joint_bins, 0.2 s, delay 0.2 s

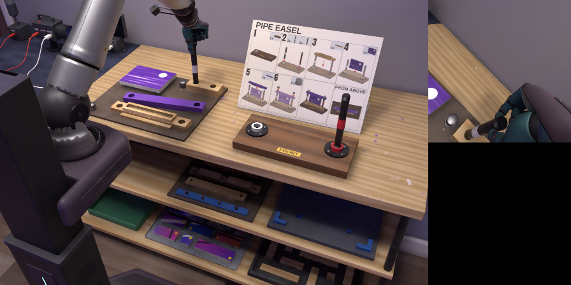R joints 12 43 14 84 -1 18 -15, 687 9 176, 0 -1 -100, 98 19 0, 7, tips 15 31 124, 15 61 125, 6 44 68, -10 40 61, -21 39 55. Torso joints 756. Base. Camera -499 -653 847, 69 35 -63, 42 -91 -4

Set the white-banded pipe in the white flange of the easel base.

128 125 128 128 128 131 129 0 128 128 128 128 128 128 128 128 127 128 128 128 128 128 127 128 128 128 128
